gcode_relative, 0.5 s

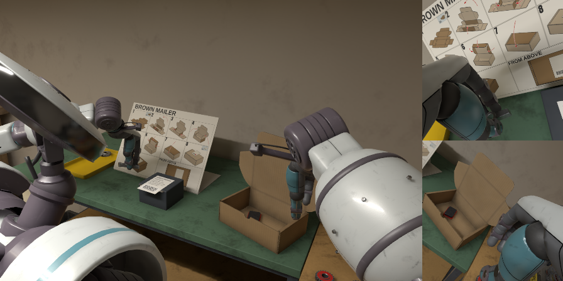R 556 -311 1085, 13 4 -99, 96 26 14, 36, tips 21 30 153, 30 86 155, 6 86 155. L 683 372 950, 2 0 -100, -89 -45 -2, 11, tips 21 -40 153, 30 -69 155, 5 -72 154. Base. Camera -108 -528 1470, 77 53 -34, 58 -82 3

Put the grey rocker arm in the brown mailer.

T1 G91 G1 X0.0 Y0.0 Z0.0 A0.0 B0.0 C0.0 S35.8
T2 G91 G1 X17.1 Y-137.3 Z22.3 A0.0 B0.0 C-16.2 S0.5
